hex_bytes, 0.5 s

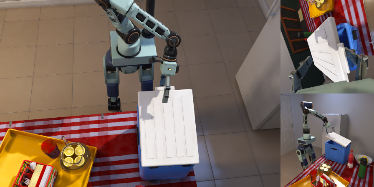R 134 1166 667, -11 80 -60, -6 59 80, 121. Camera 1602, 2 86 50, 100 -2 0

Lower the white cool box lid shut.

78CB3EB077C183B7F620B
